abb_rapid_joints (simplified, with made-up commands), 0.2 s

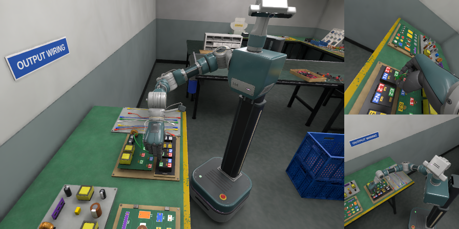R joints 62 27 -61 85 66 -61 8, 620 23 881, -5 13 -99, 73 68 5, 4, tips 15 32 124, 16 60 126, 6 44 74, -10 41 66, -21 39 59. Torso joints 653. Base. Camera 942 457 1425, -55 -64 -54, -78 62 5
MoveAbsJ [61.6,27.4,-61.0,85.1,65.5,-61.1,7.6], v10, fine, tool0;
g_MoveTo 4.2;
Set_thumb [14.7,32.4,124.0];
Set_index [15.6,59.7,125.6];
Set_middle [6.1,43.6,74.4];
Set_ring [-9.9,40.5,66.0];
Set_little [-21.1,39.4,59.4];
Set_torso [652.6];
Set_base [0.0,0.0,0.0];

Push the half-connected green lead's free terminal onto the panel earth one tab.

MoveAbsJ [61.5,27.2,-61.0,85.0,64.9,-60.7,8.1], v20, fine, tool0;
g_MoveTo 0.0;
Set_thumb [14.7,36.7,124.0];
Set_index [16.1,54.0,125.6];
Set_middle [6.0,43.4,74.4];
Set_ring [-9.9,40.5,65.5];
Set_little [-21.6,39.3,59.4];
Set_base [0.0,0.1,0.0];
